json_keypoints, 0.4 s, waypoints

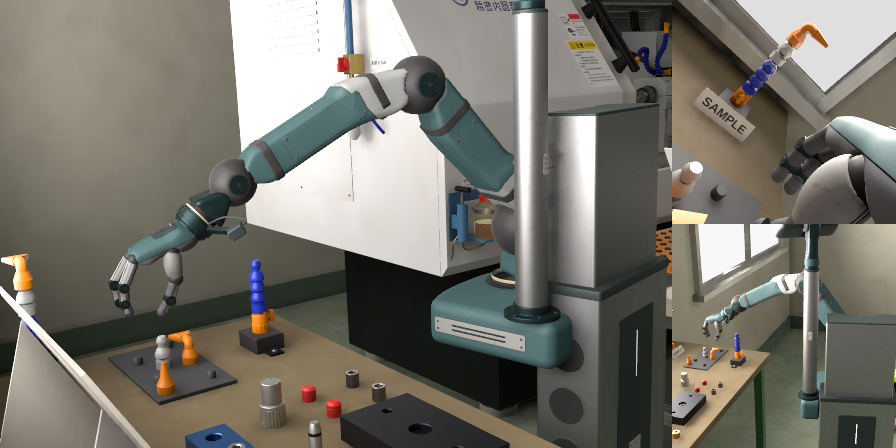R 333 641 83, 12 19 -97, 36 91 22, 36, tips 15 21 124, 22 72 126, 3 72 126. Base. Camera -684 1230 415, 70 -69 -19, -71 -70 -5
{"arm": {"points": [318.6, 618.1, 199.5, 322.8, 615.4, 76.4, 343.0, 666.2, 88.7], "thumb": [15.5, 21.1, 124.1], "index": [21.6, 72.3, 125.6], "middle": [3.5, 71.9, 125.8]}, "base": [0.0, 0.0, 0.000]}

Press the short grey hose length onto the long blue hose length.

{"arm": {"points": [298.4, 644.0, 202.0, 311.6, 618.0, 82.2, 322.9, 673.2, 84.8], "thumb": [15.6, 21.2, 124.1], "index": [21.6, 72.2, 125.5]}}
